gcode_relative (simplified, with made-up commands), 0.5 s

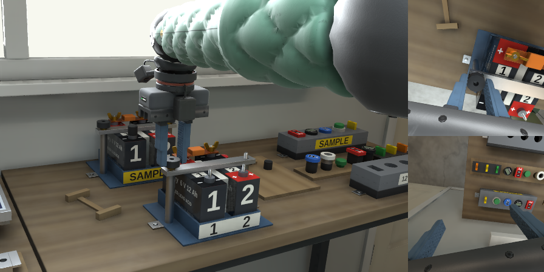R 661 -300 344, 0 0 -100, 0 100 0, 110. L 762 470 129, 0 -1 -100, -33 -94 1, 29. Base. Camera 250 1044 400, 59 -76 -29, -78 -63 6

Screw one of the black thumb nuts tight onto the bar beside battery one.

T2 G91 G1 X0.0 Y0.7 Z-0.7 A-0.1 B0.0 C7.8 S43.5
